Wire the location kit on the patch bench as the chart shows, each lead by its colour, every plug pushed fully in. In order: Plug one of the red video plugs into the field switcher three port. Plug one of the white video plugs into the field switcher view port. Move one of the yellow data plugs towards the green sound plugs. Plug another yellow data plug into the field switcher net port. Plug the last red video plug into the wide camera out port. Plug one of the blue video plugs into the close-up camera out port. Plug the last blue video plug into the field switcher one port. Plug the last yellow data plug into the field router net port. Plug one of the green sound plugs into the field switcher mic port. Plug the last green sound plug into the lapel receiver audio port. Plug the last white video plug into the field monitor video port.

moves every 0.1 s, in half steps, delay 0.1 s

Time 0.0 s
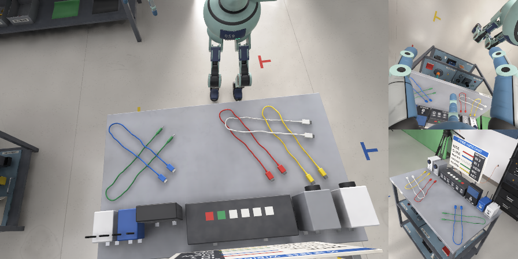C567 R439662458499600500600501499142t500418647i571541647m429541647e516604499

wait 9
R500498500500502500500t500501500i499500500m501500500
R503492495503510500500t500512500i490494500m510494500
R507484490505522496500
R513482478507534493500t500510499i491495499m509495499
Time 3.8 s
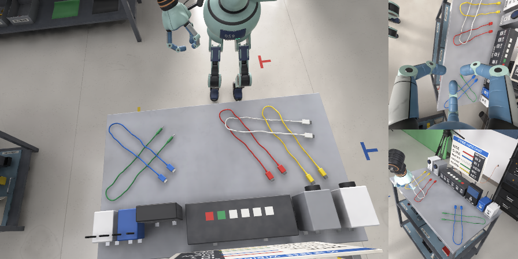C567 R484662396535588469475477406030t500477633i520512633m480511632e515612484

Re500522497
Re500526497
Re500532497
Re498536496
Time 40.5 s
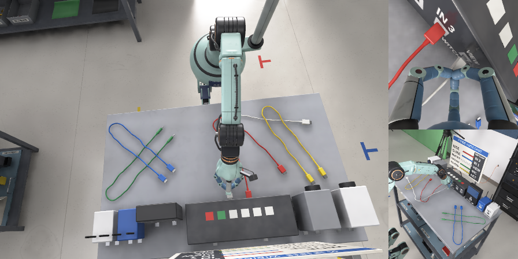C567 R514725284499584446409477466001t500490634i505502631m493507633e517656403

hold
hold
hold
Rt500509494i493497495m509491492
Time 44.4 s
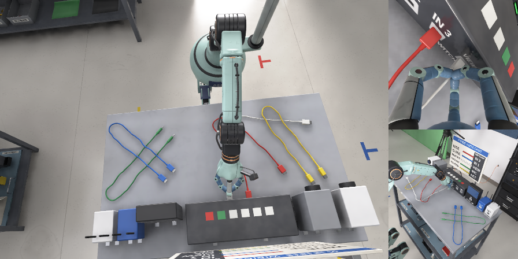C567 R515726281498578437409473469001t500490634i505502631m493507634e518654404

R500498500m512490489
R499498504t500508494i495498496m508492492
R500498507t500498497i504503499m498498496
R501498508t500496499i506504502m495499499
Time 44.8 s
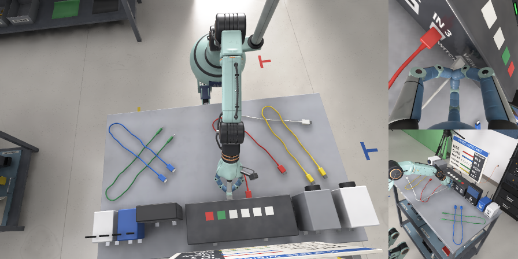C567 R515726282498578437409473470001t500490633i505503630m493507633e518654405

R502492511t500491499i510507502m490502499
R503486512t500494501i507505502m493502501
R509478519502494501500t500495500i506504501m494503501
R521470525502488501500t500496500i505502500
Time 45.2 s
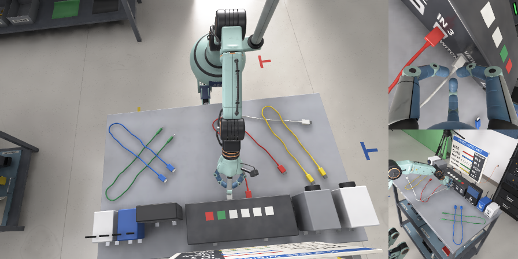C567 R516722285499578437409473468018t500483632i514509632m485508632e518651408

R548470529504482501500t500497500m497502500
R574474531504478501500t500498500i503501500
R590482525503478502500
R594488520503478502500t500498500i501501500m498501500
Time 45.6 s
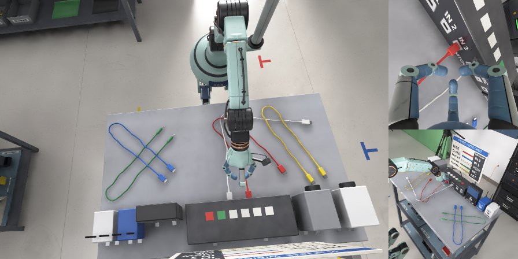C567 R530717291507579439415472455025t500479632i518510632m482510632e521648414

R595496519504478501500i501501500
R595500519504478501500i501501500
R596504517503478502500
R596508517503480502500
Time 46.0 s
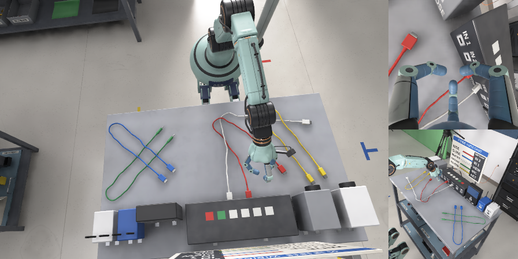C567 R551717295515581443424472441028t500478632i519511632m481511632e525648414

R596512517504480501500
R596518517503478500500
R592524516502478501500
R590526515502478501500
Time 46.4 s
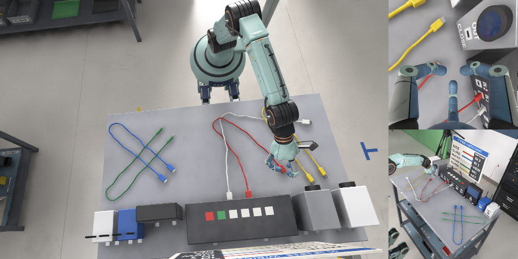C567 R572721299522582448435472429028t500478632i519511632m481511632e530650412

R578530511503480502500
R564534507503482502500
R544532500502486501500
R528528495500490500500
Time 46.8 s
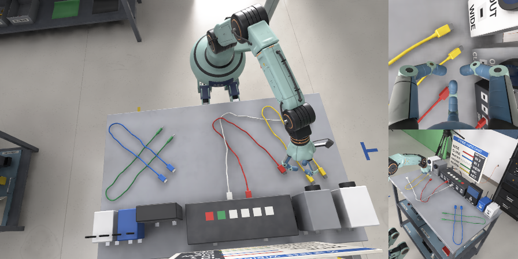C567 R587728301527584453445473421028t500478632i519511632m481511632e535654408

R513516495
R504504498500498500500
hold
hold
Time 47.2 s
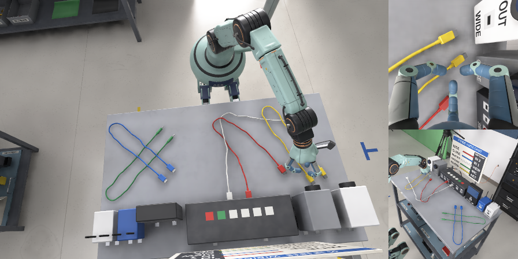C567 R588729300528584453447473420028t500478632i519511632m481511632e536656406

hold
R501502498t500501500i499499500m501499500
R505504496500502500500t500504499i495497498m505497498
R506506495500504500500t500501499i499499499m501499499
R506508495501506498500t500504498i495497497m505497497
R507508493t500500501i499500500m501500500
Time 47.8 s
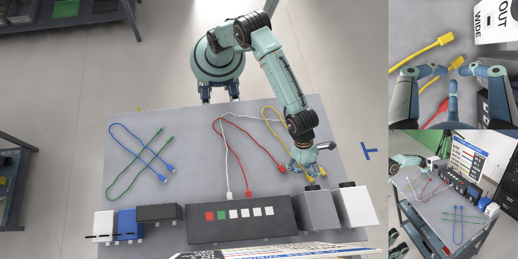C567 R589730300527584453446473421023t500480631i517510631m483509631e537657405

R507506493500504500500t500503499i495497498m505498498
R506506492t500500501i501501502m499501502
R505506493t500502500i498499500m502499500
R503508492t500499501i502501502m498501502
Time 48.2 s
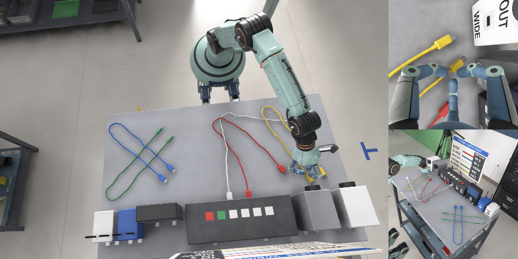C567 R591732298526584452444473422018t500482631i514508631m486508631e538658404

R505508493
R503508495t500499501
R501506498
R500504500
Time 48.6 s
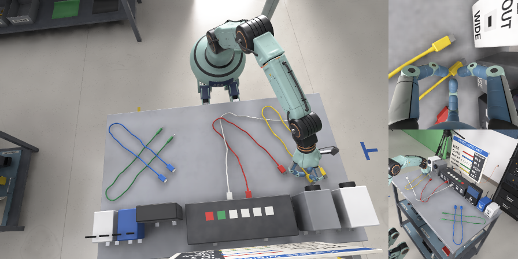C567 R592734297526584452444473422020t500481632i515509632m485509632e539660403

R500504500
R500506500
R500506500
R500500500
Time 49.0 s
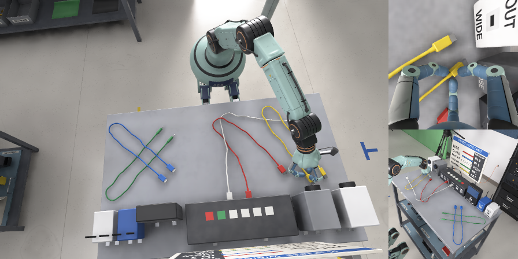C567 R592734297526584452444473422020t500482632i515509632m485509632e539660402

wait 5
Rt500501500i499500500
R500502500t500505500i496498500m504498500
R498506499
R498506499t500501500i500499500m500499500
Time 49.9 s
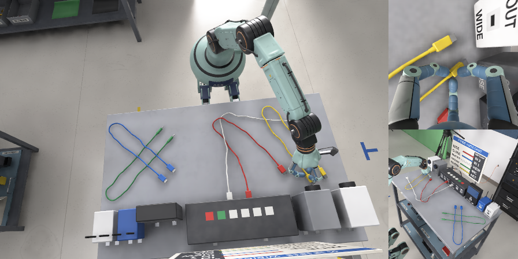C567 R591734297526584452444473422014t500485632i513508632m487508632e539660402

R500508500t500501499i497498498m502498498
Rt500502498i496497497m503498497
R500510500m503498498
Rt500502499i496498499
hold
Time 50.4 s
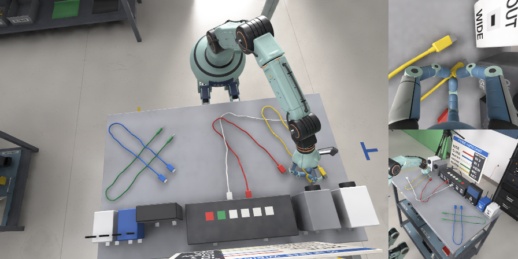C567 R592735297526584452444473422011t500486631i512507631m489506630e539660402

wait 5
R498506499
R501502498
R508502499
R518504496i498499500m502499498
R525506493
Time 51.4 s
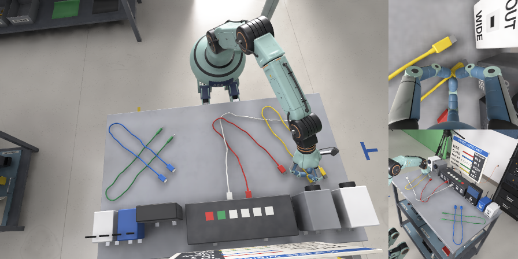C567 R593734296526584452444473422010t500486631i511507631m489506630e540661402

R529506494m503498498
R526506494i500499501
R521506495m502498499
R512504497t500501500i500500501m501500499
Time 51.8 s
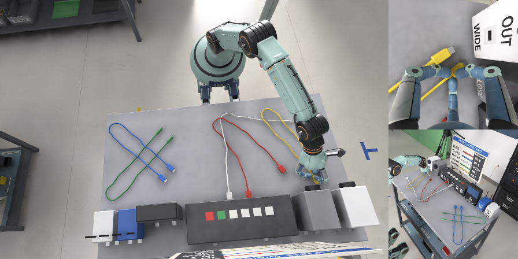C567 R598734295526584452444473422010t500487631i511507631m489506630e542663400

Rt500499500i501501500m499501500
Rt500496500i503502500m497502500
Rm496502500
Rm498501500
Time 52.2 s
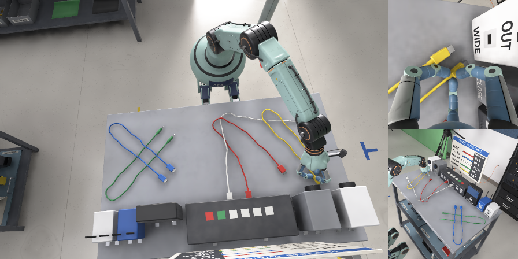C567 R599735295526584452444473422015t500484631i513508630m487508630e543664400

R502502501
Rt500498501i501500500m499500501
hold
R499498502t500497501
R499492504
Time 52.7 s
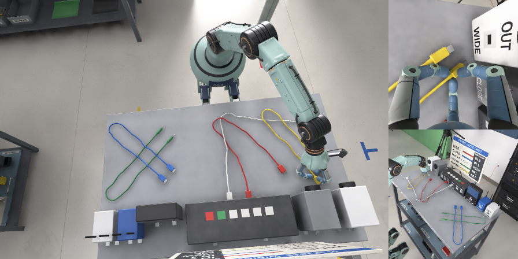C567 R599734295526584452444473422018t500483631i514509631m486508631e543663400

R495486511
R491482516i501501501m499501501
R490484517i502501501m498501501
R491490516
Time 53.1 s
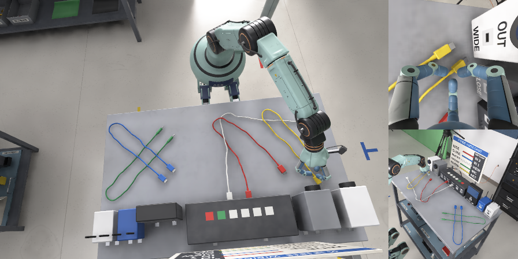C567 R597731298526584452444473422020t500481632i515509631m485508631e541660403

R495496511t500500501i502501501m499501501
Rm499501501
hold
hold
R501502498500502500500t500501500i499499501m501500501
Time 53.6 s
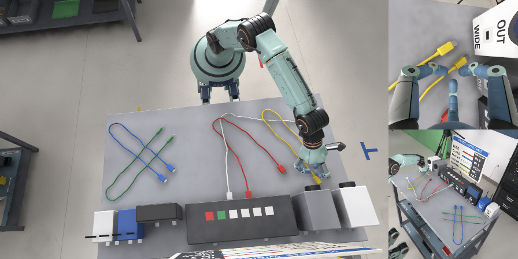C567 R596731300526584452444473422022t500481633i517510632m483509632e540659404

R502502494
R503504490500502500500i499499500m501500500
R504504488
R504502488499502502500
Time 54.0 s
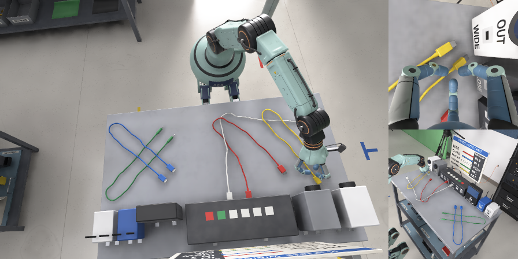C567 R597731298526584452443473423021t500482633i516509633m484509633e541660403

R503504490
R503506492
R503508492
R505506493
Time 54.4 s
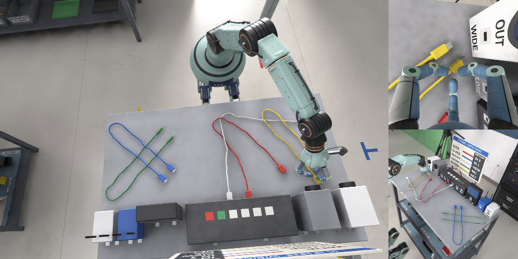C567 R598732296525584452442472423020t500482633i516509632m484509633e542662401

R503506495
R501506498
R500506500
R500506500
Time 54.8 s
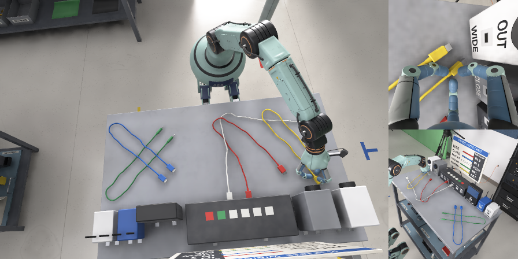C567 R598734295525584451442472423020t500482633i516509632m484509633e543663400

R500506500
R500506500
R500500500
hold
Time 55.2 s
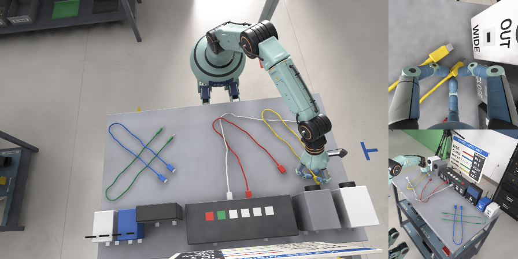C567 R598734295525584452442473423020t500482633i516509632m484509633e543663400

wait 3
Rt500499500
Rt500504500i496498500m504497500
R498502499t500502499i497498498m503498498
R498506499t500505497i493496496m507496496
R500506500t500508495i490494493m510494493
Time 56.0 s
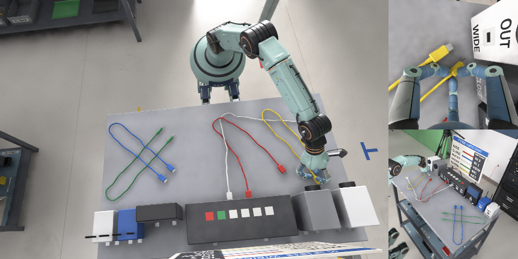C567 R598734295525584451442472423014t500484632i513507632m487507632e543663400

R500506500t500505498i494496497m506496497
R501506498t500501500i500500501m500500501
R501508498i503502504m500499500
Rt500502500i500501502m502498500
